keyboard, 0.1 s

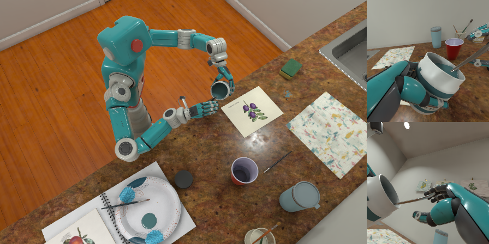R 109 817 465, 95 16 28, 23 -93 -27, 33, tips 10 10 82, 14 52 83, 3 53 83, -8 53 80, -18 55 72. L 145 846 547, -31 74 -60, -89 0 46, 63, tips 8 7 81, 14 -70 82, 2 -68 83, -8 -69 81, -19 -69 67. Camera 1028, 0 90 44, 100 0 0

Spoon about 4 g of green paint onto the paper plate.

R> r1 w1 k2 j1 z3 L> x13
